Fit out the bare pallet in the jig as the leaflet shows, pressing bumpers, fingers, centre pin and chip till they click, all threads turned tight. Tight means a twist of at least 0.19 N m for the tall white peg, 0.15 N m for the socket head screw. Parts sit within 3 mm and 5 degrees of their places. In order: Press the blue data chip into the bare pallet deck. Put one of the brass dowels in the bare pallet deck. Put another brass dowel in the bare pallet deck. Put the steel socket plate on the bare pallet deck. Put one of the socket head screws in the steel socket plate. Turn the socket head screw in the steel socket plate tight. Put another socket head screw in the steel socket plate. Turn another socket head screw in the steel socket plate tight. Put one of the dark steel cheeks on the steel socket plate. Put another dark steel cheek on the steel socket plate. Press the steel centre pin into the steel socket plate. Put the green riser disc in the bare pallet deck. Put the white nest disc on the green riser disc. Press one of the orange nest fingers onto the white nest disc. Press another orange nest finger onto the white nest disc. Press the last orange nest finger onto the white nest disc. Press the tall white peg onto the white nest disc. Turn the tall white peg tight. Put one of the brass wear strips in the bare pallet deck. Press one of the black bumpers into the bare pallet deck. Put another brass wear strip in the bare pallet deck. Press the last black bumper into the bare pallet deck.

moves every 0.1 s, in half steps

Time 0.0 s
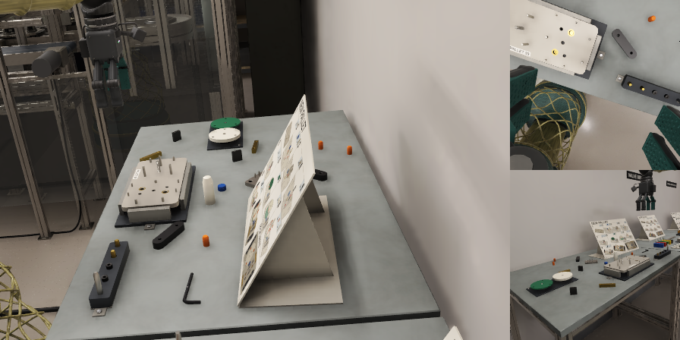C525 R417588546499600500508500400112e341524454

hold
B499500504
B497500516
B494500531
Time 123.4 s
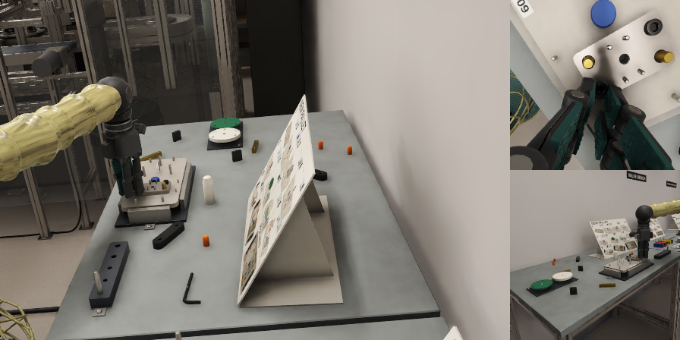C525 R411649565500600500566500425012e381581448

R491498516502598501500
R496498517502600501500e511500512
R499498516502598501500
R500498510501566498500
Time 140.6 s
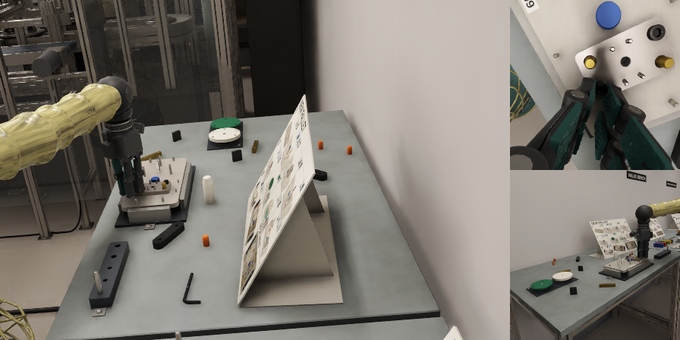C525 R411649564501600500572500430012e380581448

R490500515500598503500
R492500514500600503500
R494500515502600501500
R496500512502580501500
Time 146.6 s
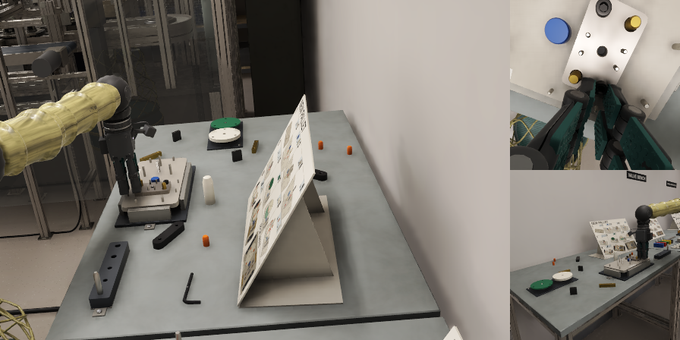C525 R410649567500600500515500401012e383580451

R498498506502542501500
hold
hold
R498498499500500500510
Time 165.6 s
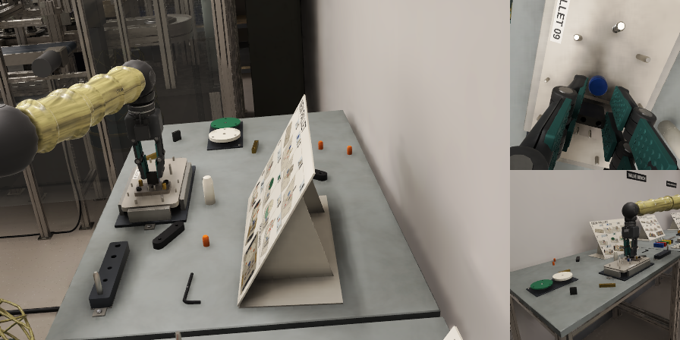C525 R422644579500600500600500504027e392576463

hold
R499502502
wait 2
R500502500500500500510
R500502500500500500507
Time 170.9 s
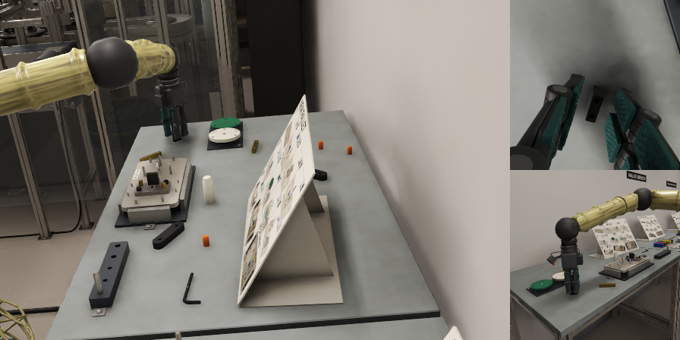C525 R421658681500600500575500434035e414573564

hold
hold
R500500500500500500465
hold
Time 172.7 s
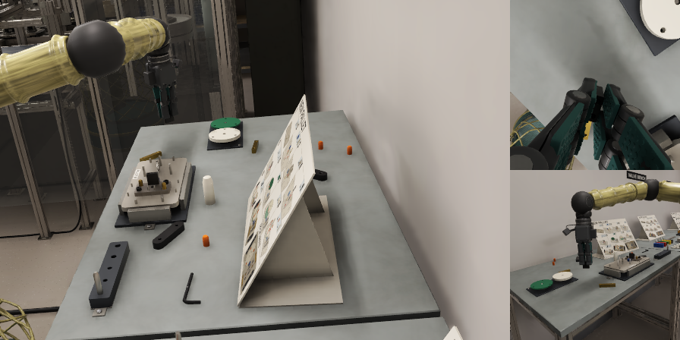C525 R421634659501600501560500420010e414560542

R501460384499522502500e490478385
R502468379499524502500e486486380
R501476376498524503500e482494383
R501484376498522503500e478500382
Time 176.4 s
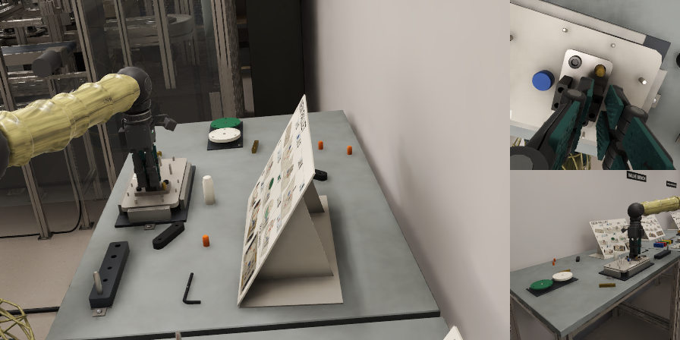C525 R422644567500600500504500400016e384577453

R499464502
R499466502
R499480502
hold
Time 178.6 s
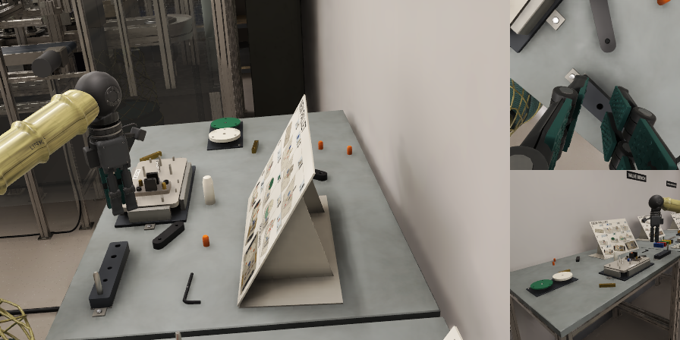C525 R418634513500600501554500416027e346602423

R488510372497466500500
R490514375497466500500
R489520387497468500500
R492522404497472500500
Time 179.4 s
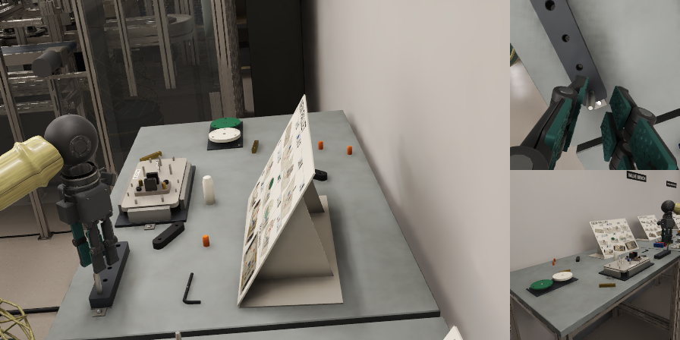C525 R416641477499600501579501439027e318614414

hold
hold
hold
hold
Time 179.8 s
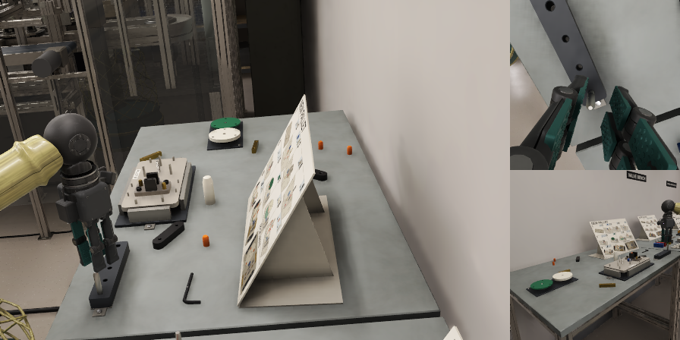C525 R416640477500600500579500439027e318614414

R498498506
R499500509
hold
hold
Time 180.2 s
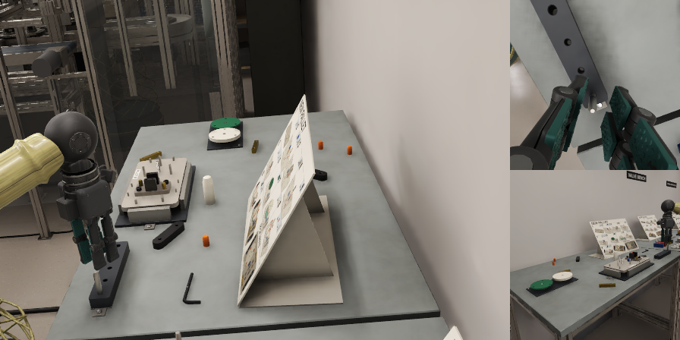C525 R416640478500600500579500439027e319614414

hold
hold
R499520494
R500538490500498500500
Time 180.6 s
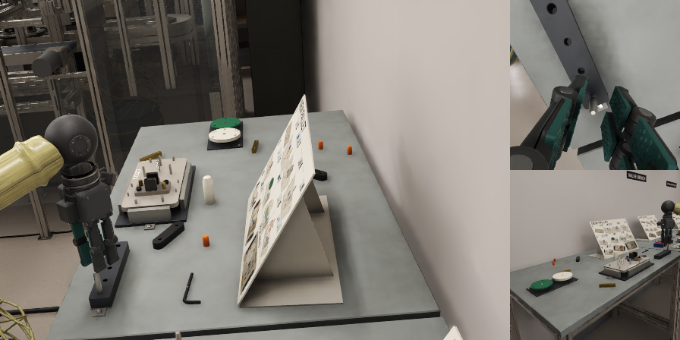C525 R415643478500600500579500439027e318614414

R500542493
R501532496
R501518498
hold
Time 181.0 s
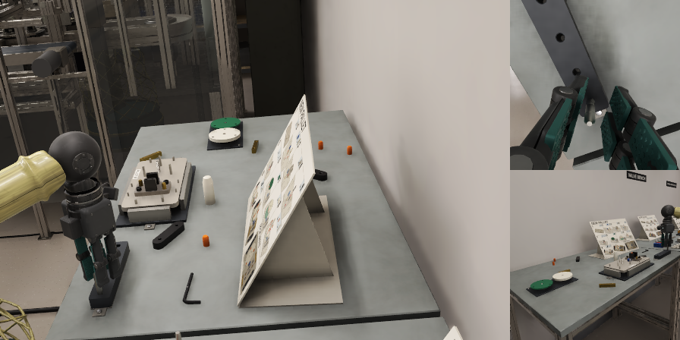C525 R416649477500600500580500439027e316615414

hold
hold
hold
hold
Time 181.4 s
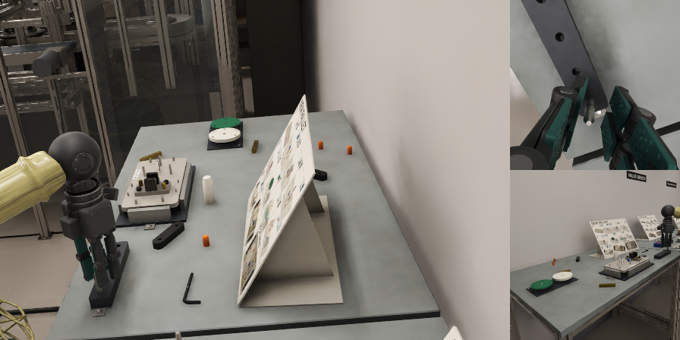C525 R416649477500600500580500439027e316615414

R498498503500500500473
hold
hold
hold
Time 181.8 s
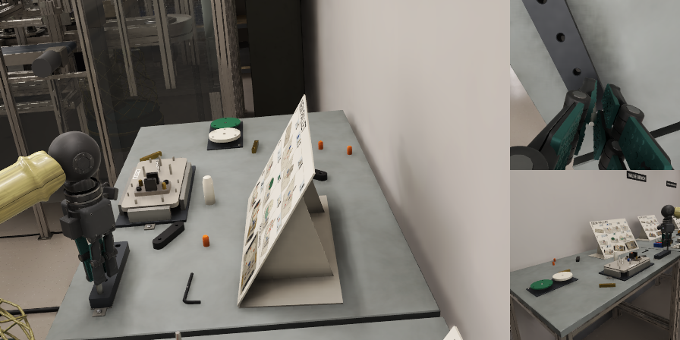C525 R416649477500600500580500439010e316615414

R498492503
R499478502
R499464502
R499452502
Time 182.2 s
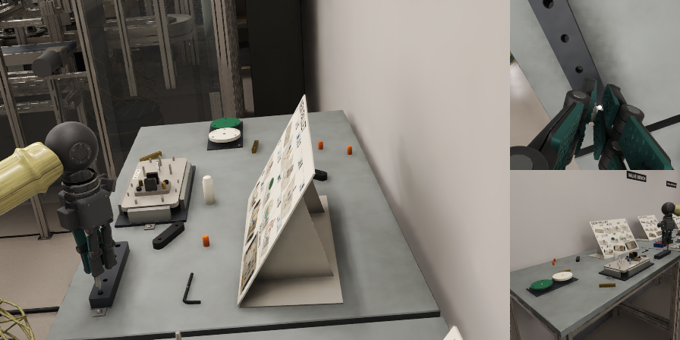C525 R415643477500600500580500439010e317614414

R502446518e522466501
R506444551e541458504
R509444582
R510446605
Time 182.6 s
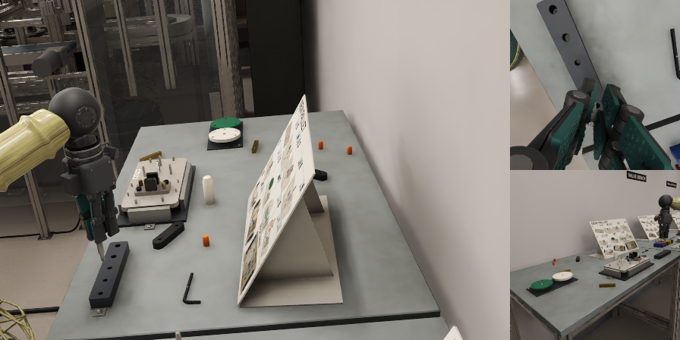C525 R417631489500600500580500439010e325607415

R509454616
R509462623
R511472627
R512480628
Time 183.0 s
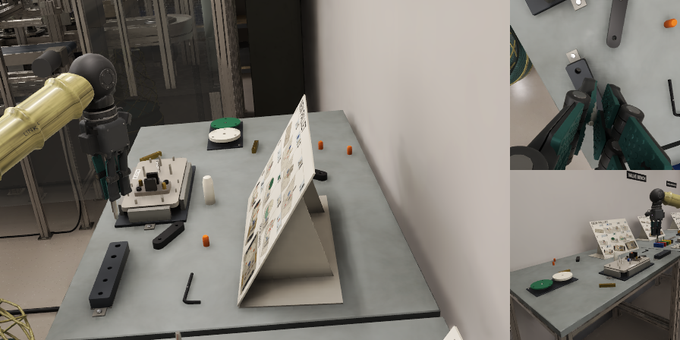C525 R419624512500600499580500439010e346598422

R512486628
R511492627
R512500626
R513506621
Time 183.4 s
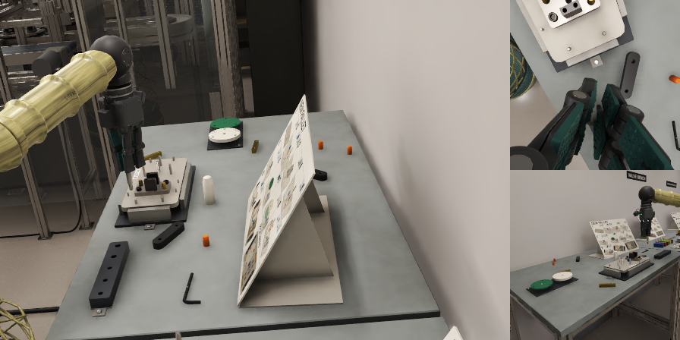C525 R421622544500600499580499439010e367586435

R513510617
R514514615
R511516610
R508518596
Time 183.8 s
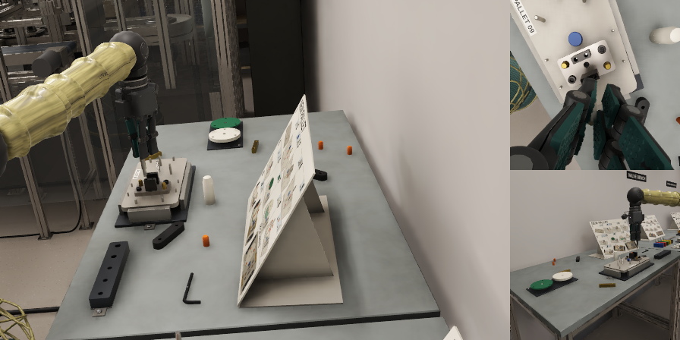C525 R424625567499600499580500439010e384576452

R505522569
R503538534
R501546506e503518500
R500536497
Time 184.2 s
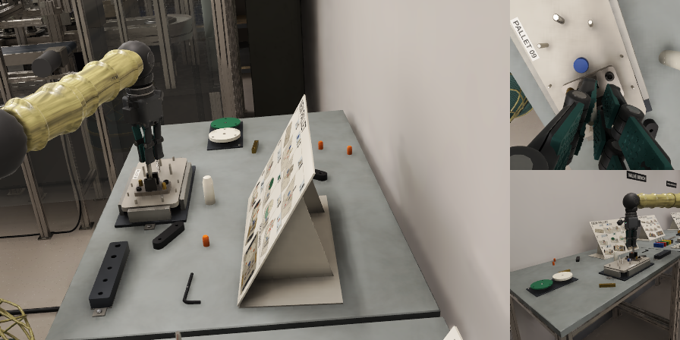C525 R424633574500600500579500439010e389576459

R500522500
R499510502
R498504499
R500500497
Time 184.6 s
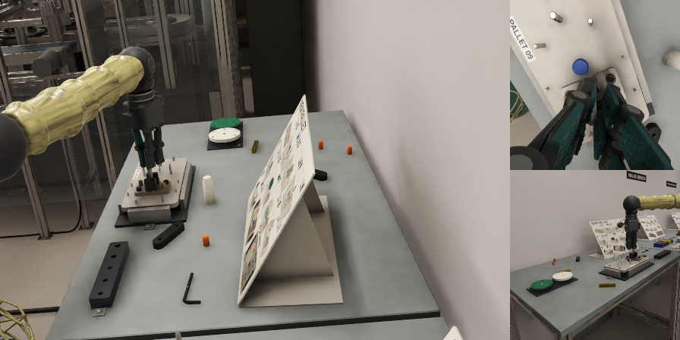C525 R424636574500600500579500439010e389577459

hold
hold
hold
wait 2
R500500497
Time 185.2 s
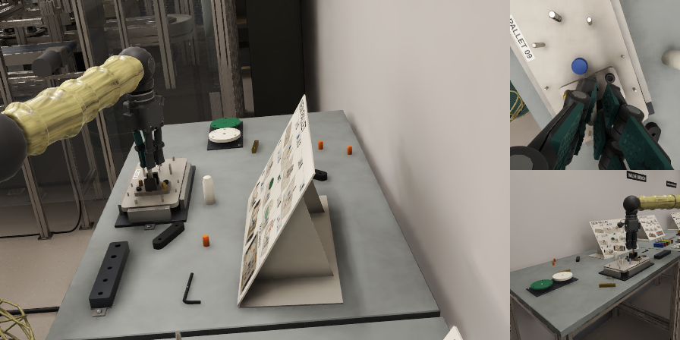C525 R424636574500600500579500439010e389577458

hold
hold
hold
R499500504
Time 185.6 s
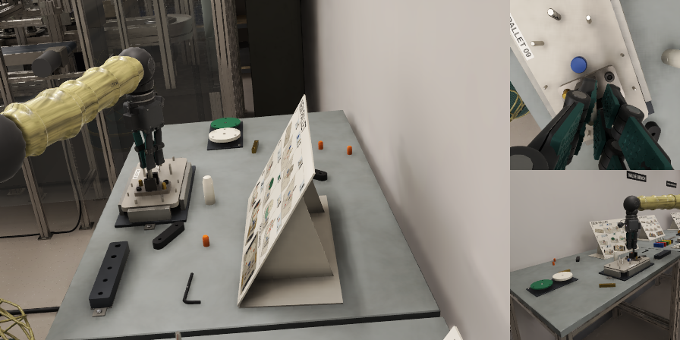C525 R424636573500600500579500439010e389577458

R500500507
R498502506501502498500
R499506502
R498510499500500500500
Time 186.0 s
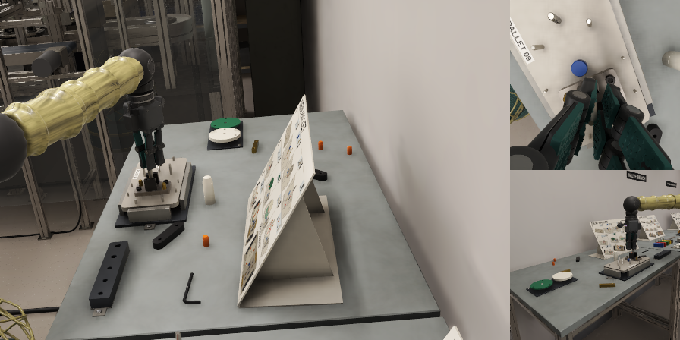C525 R424637574501600500579500439010e389577458

R499512502
R500512503
R499512502
R497514500
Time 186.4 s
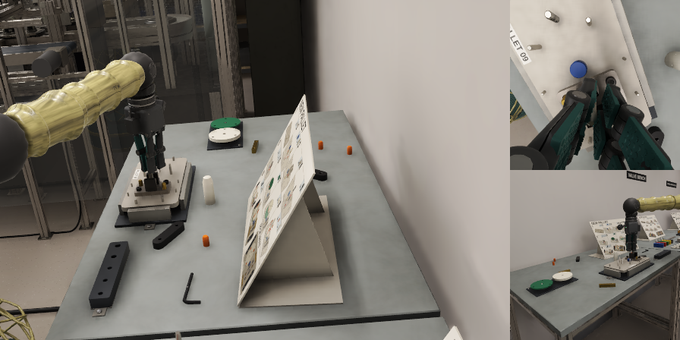C525 R424639574500600500579500439010e389577459

R498518499
R500516500
hold
hold
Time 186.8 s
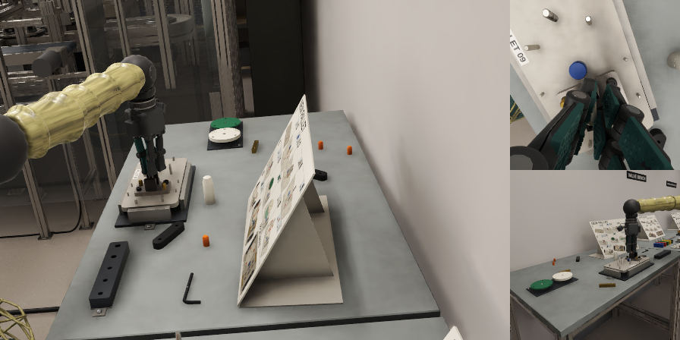C525 R424640574500600500579500439010e389578459

R500506500500500500510
R500506500500500500508
hold
R497500500
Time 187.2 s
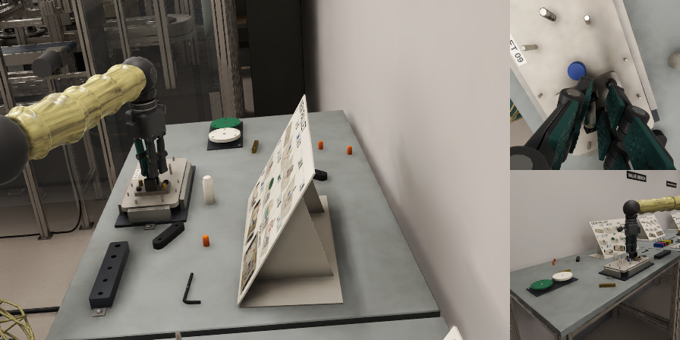C525 R425641574500600500579500439018e389578459

R497484500
R499460502
R499456502
R499476502
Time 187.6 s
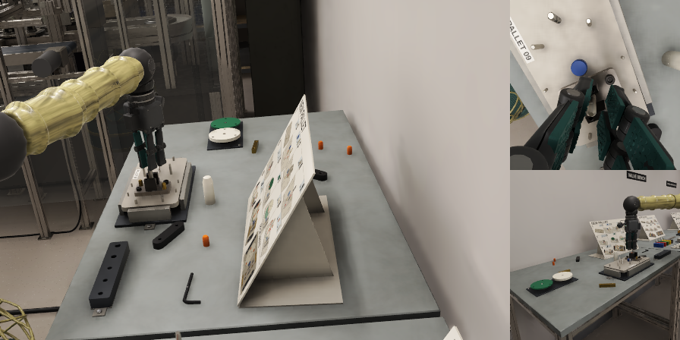C525 R424635574500600500579500439018e389576458

R499494502
hold
hold
R499500502500500500482
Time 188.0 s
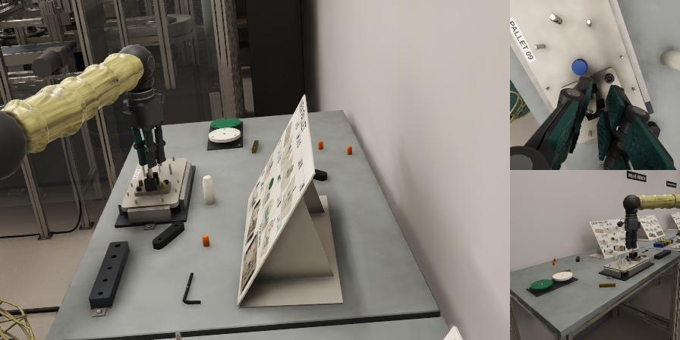C525 R424635574500600500579500439018e389576459

hold
hold
R498498499
R500502500
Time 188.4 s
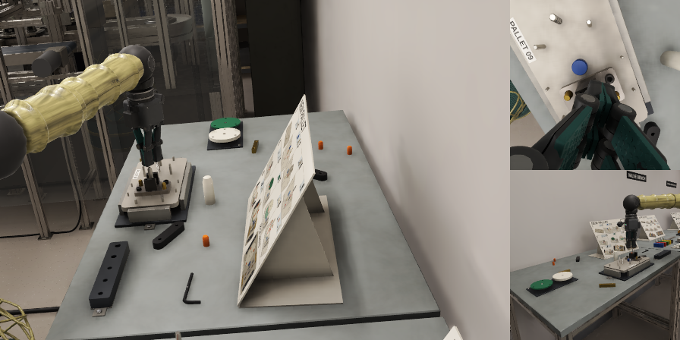C525 R424635574500600500579500439000e389576459

R500512503
R500526503e503512502
R499538502e503520500
R500540500e501514498
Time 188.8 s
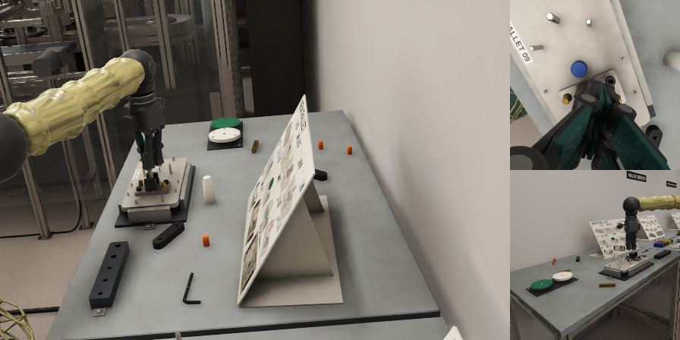C525 R424638574500600500579500439000e390578459

R500532500
R500524500
R500512503
R500506503
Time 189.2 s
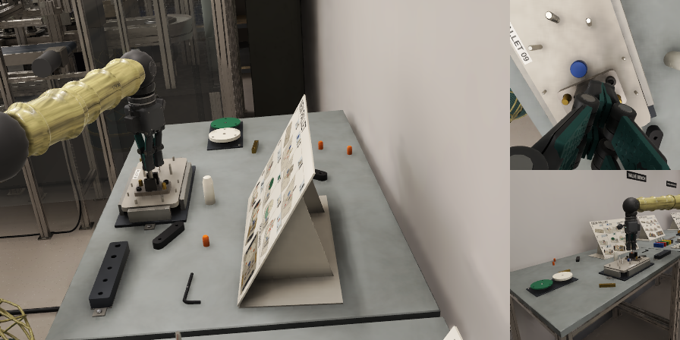C525 R424638574500600499579499439000e390577459

R499504502
R500504500
R499504502
hold
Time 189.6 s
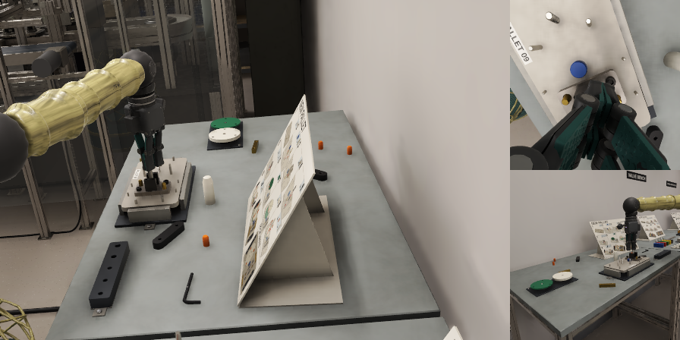C525 R424638574500600500579500439000e390577459

R499496502500500500540
R499478502500500500540
R505466521501498498540
R516470558501494498540
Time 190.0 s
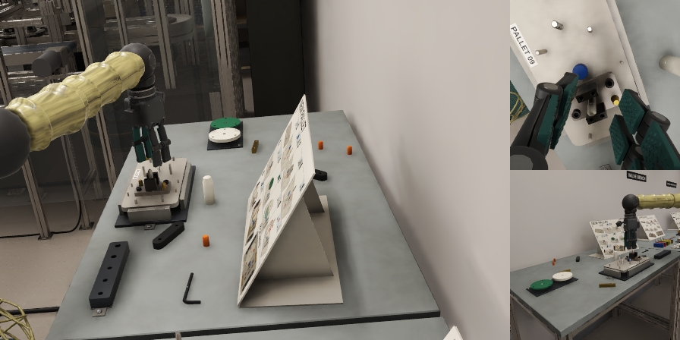C525 R425634576500600500579500439046e390576460

R526480592500490500540e551474577
R531484612500486500540e559474600
R532486618500486500539e558476609
R532488618500486500500e551474612
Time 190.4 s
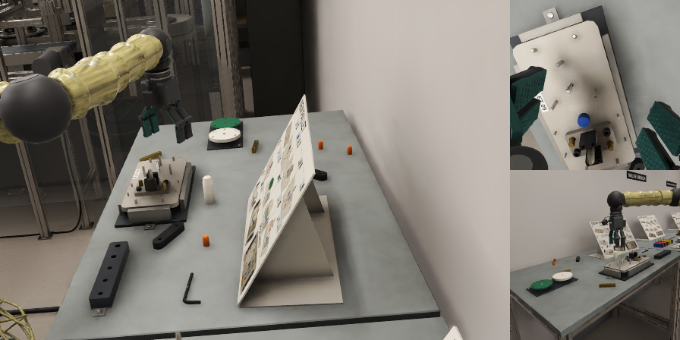C525 R432630601500600500585500448109e402570481

R533492621501486498500e546480615
R534494622501486498500e540486616
R533498623501486498500e535490617
R534502622501486498500e529494618
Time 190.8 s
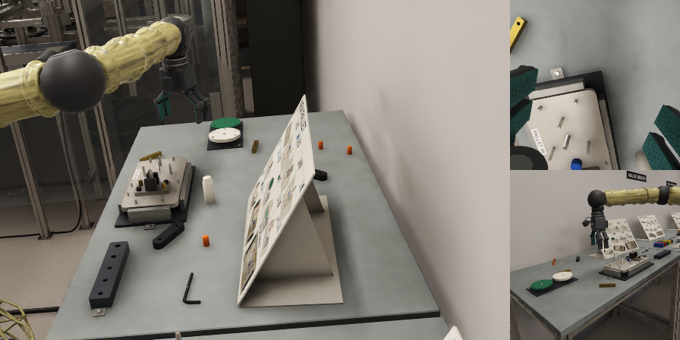C525 R439629627499600500590500457111e411566507

R533506621501486498500e524498619
R533510621501486498500e518504620
R534514619502486497500e513508621
R536520616502486497500e508516621
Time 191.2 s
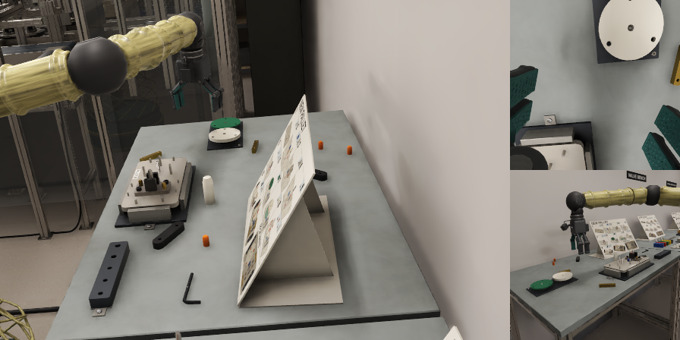C525 R446631650499600500594501466111e415567533

R534526615501486498500e503522622
R534532615501486498500e496522624
R533540613501486496500e488526621
R531546609501486496500e483534622
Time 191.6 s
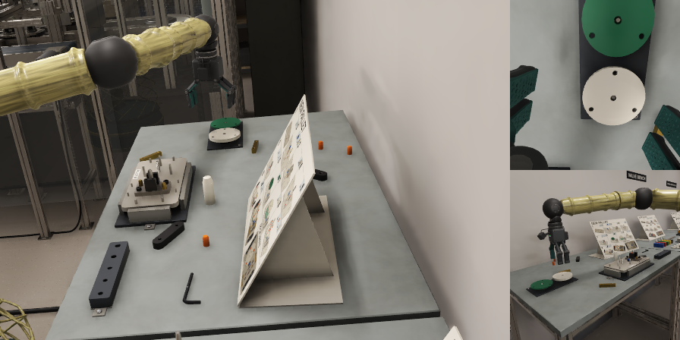C525 R454639678499600500597501478111e414572561

R529550598502488497500e481544614
R526554584502490497500
R520554565502492497500
R514554546500492497500
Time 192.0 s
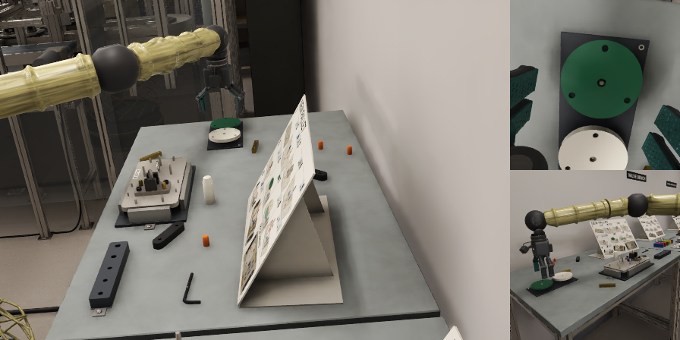C525 R458651695499600500599501485111e409581584

R509542529500494497500
R504522512
hold
hold
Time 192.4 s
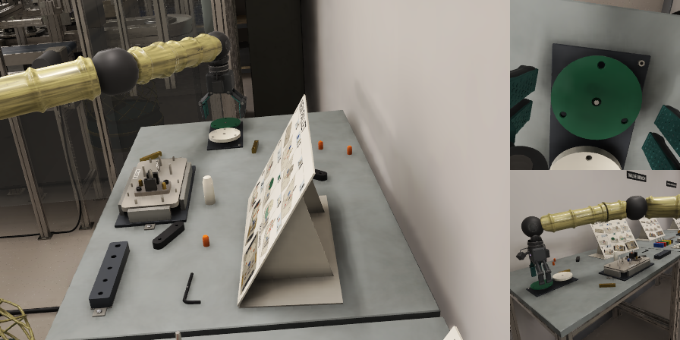C525 R459655697500600500599500487111e407584589

hold
R501500498
hold
R502500497
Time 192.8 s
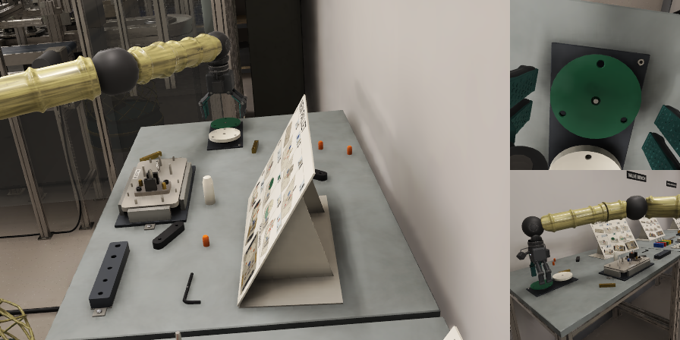C525 R459655697500600500599500487111e408584589

hold
hold
hold
hold
R499512502
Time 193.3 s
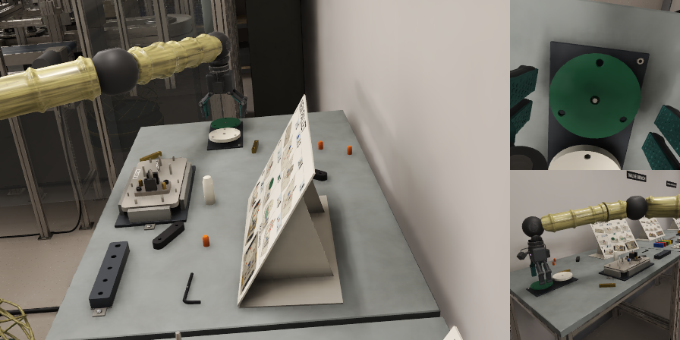C525 R460655697500600500599500487111e408584589

R499524502
R499526502e500520500
R500520500
hold
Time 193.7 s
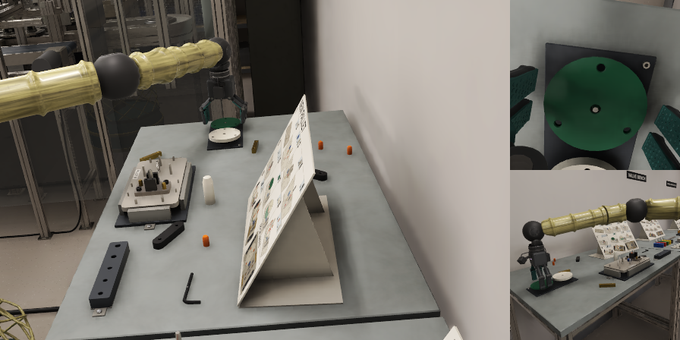C525 R459659697500600500599500487111e408587589

R500502500
hold
hold
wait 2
R497498500
